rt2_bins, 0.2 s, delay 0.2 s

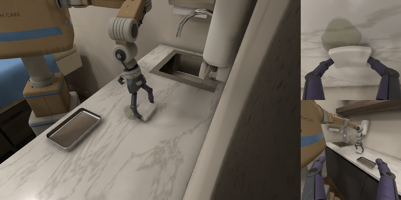R 282 -109 1125, 2 100 -7, 100 -2 7, 126, tips 0 -74 146, 0 74 147. L 444 473 933, 24 24 -94, -70 71 0, 83, tips 0 50 146, 0 -50 146. Camera 929 341 1400, -73 23 -64, 28 96 3

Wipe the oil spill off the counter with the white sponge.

0 128 128 128 128 128 128 0 128 128 128 128 128 128 114 114 128 128 128 128 117 128 128 128 128 128 128
